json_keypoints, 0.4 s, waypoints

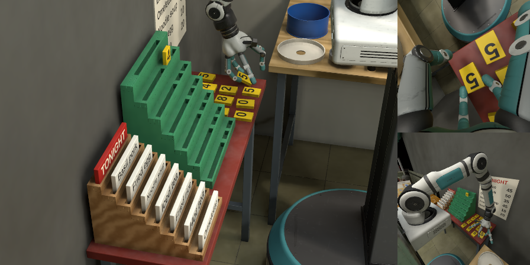R 407 -200 49, -44 3 -90, 90 -5 -44, 74, tips 0 -45 146, 109 -36 132, 27 36 146, -27 36 146, -111 -36 131. Base. Camera 287 1773 1191, 12 -81 -58, -99 -14 -1
{"arm": {"points": [460.2, -203.2, 156.3, 365.2, -197.5, 69.3, 449.7, -202.3, 27.8], "thumb": [0.0, -44.7, 146.4], "index": [109.3, -35.6, 132.2], "middle": [27.4, 36.3, 146.2], "ring": [-27.1, 36.3, 146.4], "little": [-110.5, -35.8, 131.2]}, "base": [0.0, 0.0, 0.000]}

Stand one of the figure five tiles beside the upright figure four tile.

{"arm": {"points": [459.5, -203.5, 157.8, 364.7, -197.8, 70.8, 448.7, -202.6, 29.5], "thumb": [0.0, -44.5, 146.4], "index": [109.2, -35.6, 132.3], "middle": [26.8, 36.9, 146.3], "ring": [-26.2, 36.2, 146.4], "little": [-110.3, -35.8, 130.7]}, "base": [0.0, -0.1, 0.000]}
